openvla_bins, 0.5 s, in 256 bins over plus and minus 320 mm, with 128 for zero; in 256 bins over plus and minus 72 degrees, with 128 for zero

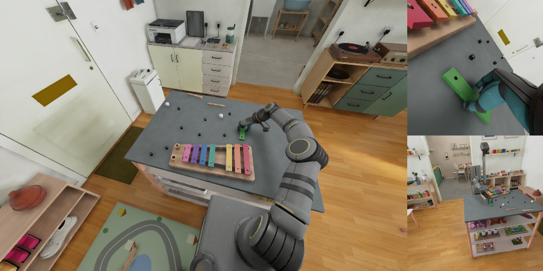R 242 -32 841, 3 54 84, -97 -18 15, 14, tips 13 20 105, 12 58 105, 5 36 62. Base. Head 15 52. Camera 664, -1 -61 -79

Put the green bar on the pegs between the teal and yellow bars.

125 123 118 129 127 127 0 128 134 127 129 123 127 128 128 126 128 128 128 128 128
